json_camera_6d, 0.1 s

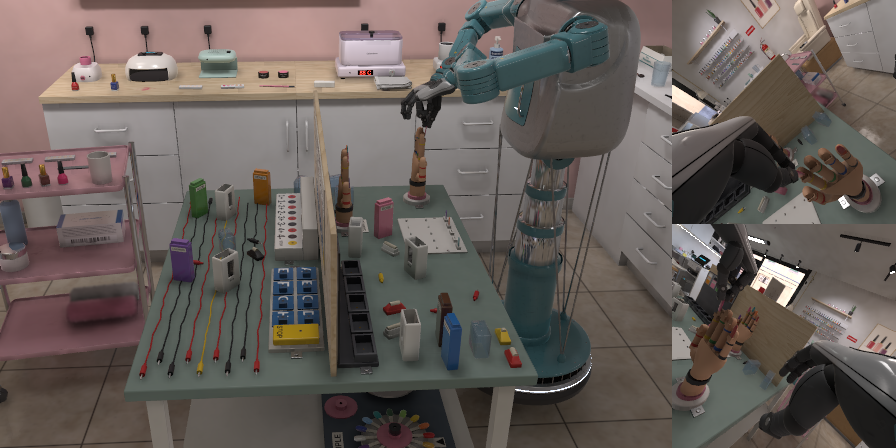R 262 -343 2262, -26 96 7, -82 -18 -54, 58, tips 15 10 124, 21 83 125, 4 83 125. L 263 -294 2038, -5 90 43, 99 -1 13, 0, tips 15 -38 125, 17 -49 125, 6 -45 62. Base. Camera 921, 0 -89 -45
{"right": {"position": [0.262, -0.343, 2.262], "rotation": [0.512, 0.197, -0.836, -0.818, -0.183, -0.545], "gripper": 0.058, "thumb": [0.015, 0.010, 0.124], "index": [0.021, 0.083, 0.125], "middle": [0.004, 0.083, 0.125]}, "left": {"position": [0.263, -0.294, 2.038], "rotation": [-0.125, -0.437, 0.891, 0.991, -0.009, 0.134], "gripper": 0.000, "thumb": [0.015, -0.038, 0.125], "index": [0.017, -0.049, 0.125], "middle": [0.006, -0.045, 0.062]}, "base": [0.000, 0.000, 0.000]}

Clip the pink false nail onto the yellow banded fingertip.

{"right": {"position": [0.262, -0.343, 2.261], "rotation": [0.512, 0.197, -0.836, -0.818, -0.183, -0.545], "gripper": 0.058, "thumb": [0.015, 0.010, 0.124], "index": [0.021, 0.083, 0.125], "middle": [0.004, 0.083, 0.125]}, "left": {"position": [0.262, -0.289, 2.040], "rotation": [-0.125, -0.437, 0.891, 0.991, -0.009, 0.134], "gripper": 0.000, "thumb": [0.018, -0.053, 0.120], "index": [0.018, -0.043, 0.122], "middle": [0.007, -0.045, 0.062]}, "base": [0.000, 0.000, 0.000]}
